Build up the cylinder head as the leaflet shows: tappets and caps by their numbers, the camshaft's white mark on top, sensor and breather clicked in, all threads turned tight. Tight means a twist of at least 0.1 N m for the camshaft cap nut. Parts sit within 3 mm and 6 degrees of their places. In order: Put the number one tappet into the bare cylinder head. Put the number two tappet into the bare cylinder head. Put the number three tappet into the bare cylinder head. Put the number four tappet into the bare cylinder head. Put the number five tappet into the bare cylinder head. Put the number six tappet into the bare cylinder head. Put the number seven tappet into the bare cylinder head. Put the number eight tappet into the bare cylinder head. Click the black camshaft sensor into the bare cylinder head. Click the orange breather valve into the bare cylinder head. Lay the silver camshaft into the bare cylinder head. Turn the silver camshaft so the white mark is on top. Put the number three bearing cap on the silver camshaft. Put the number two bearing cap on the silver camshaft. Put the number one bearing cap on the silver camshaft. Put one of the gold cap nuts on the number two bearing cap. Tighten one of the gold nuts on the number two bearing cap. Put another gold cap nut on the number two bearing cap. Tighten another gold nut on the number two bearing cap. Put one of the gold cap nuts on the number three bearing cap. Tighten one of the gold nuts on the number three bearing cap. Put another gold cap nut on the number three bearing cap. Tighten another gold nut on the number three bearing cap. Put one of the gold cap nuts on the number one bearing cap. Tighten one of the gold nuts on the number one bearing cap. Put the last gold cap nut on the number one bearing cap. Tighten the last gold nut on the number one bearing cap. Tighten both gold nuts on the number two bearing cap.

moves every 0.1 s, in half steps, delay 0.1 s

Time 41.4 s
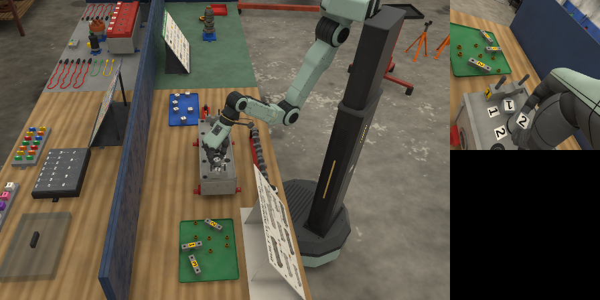C542 R493772537499600501426500432016t520532648i521579650m508554576r486552568e574757603

R500516500
R500508500
hold
hold
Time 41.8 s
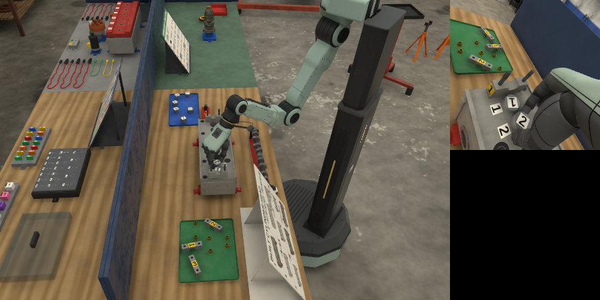C542 R493775537499600501426500432016t520532648i521579650m508554576r486552568e575758603

R500500500500502500500t502517496i502484496
Rt501506499i501494499
Rt500499500i500501500
R500500500500496500500
R500500500500498500500t500499500i500501500
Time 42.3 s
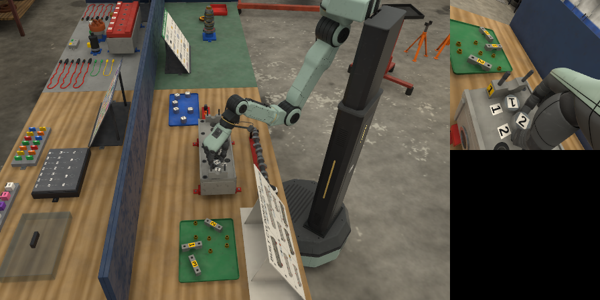C542 R493775537499600501426500433018t520531649i521580650m508554576r486552568e575758603

hold
Rt500498500i500503500
Rt500494500i499508500m500499504r500499503
Rt499492500i498510500m500498508r500498507
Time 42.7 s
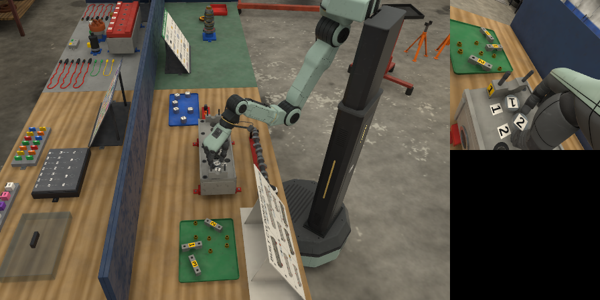C542 R493775537499600501426500432020t520529649i521582650m508554576r486552568e575758603

Ri498507500m500498509r501497508
Ri499503500m500499509r500498508
R500496500t500499500i500499500r500499505
R501476502t500497500i500502500m500500504r500500503
